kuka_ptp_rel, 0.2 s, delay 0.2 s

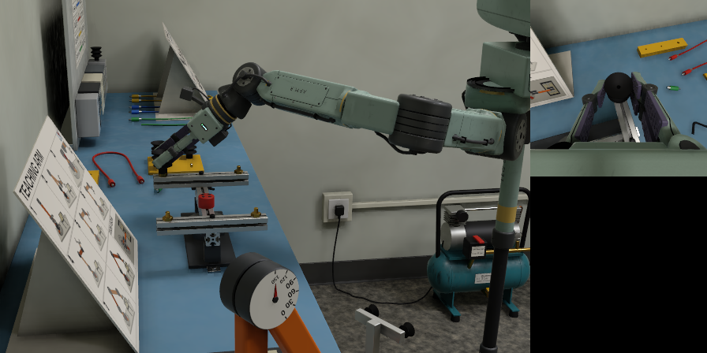R joints -48 104 85 99 110 54 -48, 916 -71 990, 74 -20 -64, -26 -97 0, 38. Torso joints 618. Base. Camera 956 1459 1452, -15 -94 -32, -99 16 1

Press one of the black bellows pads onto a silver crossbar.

PTP_REL {A1 -0.01, A2 -0.03, A3 0.03, A4 -0.03, A5 0.00, A6 -0.04, A7 0.05}
GRIP(55.5)
